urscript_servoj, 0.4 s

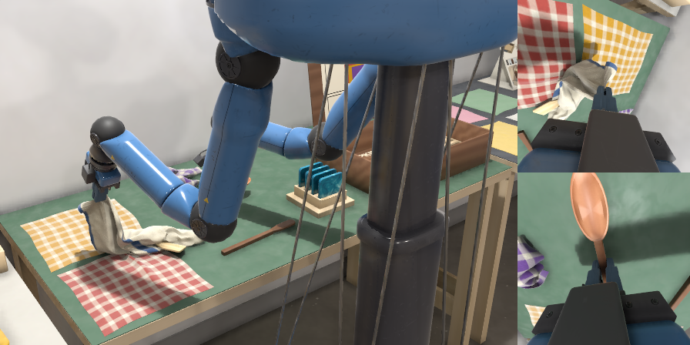R joints -20 27 68 0 -91 92, 579 -34 848, 6 2 -100, -95 -32 -7, 13. L joints 19 9 111 9 -94 73, 550 345 970, 47 0 -89, 89 0 47, 2. Torso joints 727. Base. Camera -818 840 1678, 74 -53 -42, -59 -81 -1
servoj([-0.3514, 0.4670, 1.1819, -0.0028, -1.5819, 1.5970]) # right
rq_move(220) # right
servoj([0.3401, 0.1615, 1.9398, 0.1556, -1.6394, 1.2731]) # left
rq_move(250) # left
set_torso([0.727])
set_base([0.000, 0.000, 0.0000])

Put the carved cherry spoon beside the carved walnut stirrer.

servoj([-0.4156, 0.2988, 1.4537, -0.0041, -1.7059, 1.7594]) # right
rq_move(232) # right
servoj([0.3402, 0.1609, 1.9402, 0.1554, -1.6381, 1.2731]) # left
rq_move(247) # left
set_base([0.000, 0.000, -0.0004])
